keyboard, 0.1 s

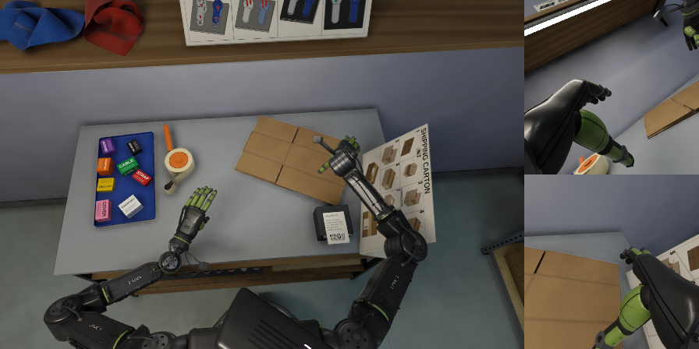R 263 1075 601, -20 96 18, 64 -1 77, 96, tips 15 -36 106, 21 130 107, 4 130 108, -12 131 104, -31 125 83. L -168 1083 412, 35 57 75, -24 82 -52, 96, tips 15 12 123, 21 -106 124, 4 -106 125, -13 -107 122, -28 -104 102. Base. Camera 1237, 1 90 44, 100 -1 0

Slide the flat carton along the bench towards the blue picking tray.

R> a20 f16 w9 k1 q3 l3
